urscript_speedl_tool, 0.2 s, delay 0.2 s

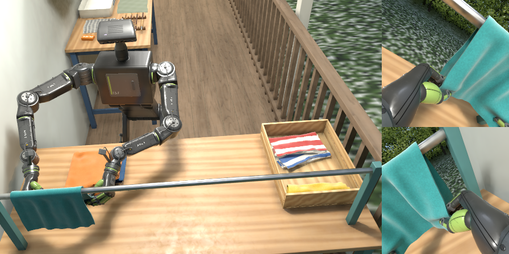R -624 1129 836, 77 41 -48, -54 3 -84, 0, tips 14 39 124, 22 49 125, 5 48 126, -13 47 122, -28 49 110. L -444 1135 847, -78 40 -48, -55 -8 83, 0, tips 15 -40 125, 22 -52 126, 5 -50 127, -13 -47 122, -28 -49 109. Base. Camera 2119, -2 66 75, 100 3 0

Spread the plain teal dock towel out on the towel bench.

speedl(in_tool([0.019, -0.060, -0.054, -0.25, -0.14, 0.32]), a=5) # right
rq_move(255) # right
set_thumb([0.000, 0.000, 0.000]) # right
set_index([0.000, 0.000, 0.000]) # right
set_middle([0.000, 0.000, 0.000]) # right
set_ring([0.000, 0.000, 0.000]) # right
set_little([0.000, 0.000, 0.000]) # right
speedl(in_tool([0.013, 0.060, -0.053, -0.17, -0.06, -0.34]), a=5) # left
rq_move(255) # left
set_thumb([0.000, 0.000, 0.000]) # left
set_index([0.000, 0.000, 0.000]) # left
set_middle([0.000, 0.000, 0.000]) # left
set_ring([0.000, 0.000, 0.000]) # left
set_little([0.000, 0.000, 0.000]) # left
set_base([0.000, 0.000, 0.00])
